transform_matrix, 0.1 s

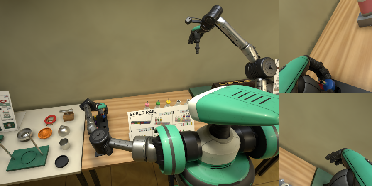R 497 -57 606, 0 0 -100, 100 -9 0, 96, tips 15 -12 123, 21 106 124, 4 106 125, -13 107 122, -28 104 102. L 546 500 94, 1 0 -100, -77 64 -1, 20, tips 14 -28 124, 24 -63 126, 6 -63 125, -10 -41 60, -21 -40 54. Base. Camera -334 378 1049, 74 -12 -66, -16 -99 0
right matrix: 0.087 0.996 -0.005 0.497 0.996 -0.087 -0.002 -0.057 -0.003 -0.005 -1.000 0.606; gripper: 0.096; thumb: 0.015 -0.012 0.123; index: 0.021 0.106 0.124; middle: 0.004 0.106 0.125; ring: -0.013 0.107 0.122; little: -0.028 0.104 0.102
left matrix: -0.635 -0.772 0.013 0.546 -0.772 0.635 -0.002 0.500 -0.006 -0.011 -1.000 0.094; gripper: 0.020; thumb: 0.014 -0.028 0.124; index: 0.024 -0.063 0.126; middle: 0.006 -0.063 0.125; ring: -0.010 -0.041 0.060; little: -0.021 -0.040 0.054
base: 0.000 0.000 0.000

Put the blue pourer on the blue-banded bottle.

right matrix: 0.087 0.996 -0.004 0.496 0.996 -0.087 -0.002 -0.058 -0.002 -0.004 -1.000 0.606
left matrix: -0.635 -0.772 0.012 0.545 -0.772 0.635 -0.005 0.469 -0.004 -0.012 -1.000 0.135; gripper: 0.005; thumb: 0.018 -0.053 0.115; index: 0.022 -0.049 0.121; middle: 0.006 -0.053 0.120; ring: -0.010 -0.042 0.057; little: -0.021 -0.041 0.052
